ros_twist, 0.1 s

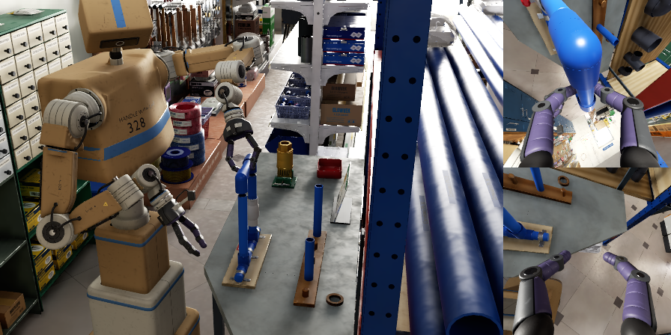R 370 -253 1044, 67 -8 -74, 15 -96 23, 50, tips 0 -34 146, 0 33 146. L 421 -5 1182, 41 -50 -76, 91 12 41, 21, tips 0 17 145, 0 -21 146. Base. Camera 971 -1504 1899, -31 86 -41, 94 33 -1

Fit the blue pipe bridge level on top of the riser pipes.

right_twist: {linear: {x: 0.000, y: 0.000, z: 0.000}, angular: {x: 0.00, y: 0.00, z: 0.00}}
right_gripper: {position: 0.050}
right_thumb: {thumb_x: 0.000, thumb_y: 0.000, thumb_z: 0.000}
right_index: {index_x: 0.000, index_y: 0.000, index_z: 0.000}
left_twist: {linear: {x: 0.000, y: 0.000, z: 0.000}, angular: {x: 0.00, y: 0.00, z: 0.00}}
left_gripper: {position: 0.006}
left_thumb: {thumb_x: 0.000, thumb_y: 0.000, thumb_z: 0.000}
left_index: {index_x: 0.000, index_y: 0.000, index_z: 0.000}
cmd_vel: {linear: {x: 0.000, y: 0.000}, angular: {z: 0.00}}
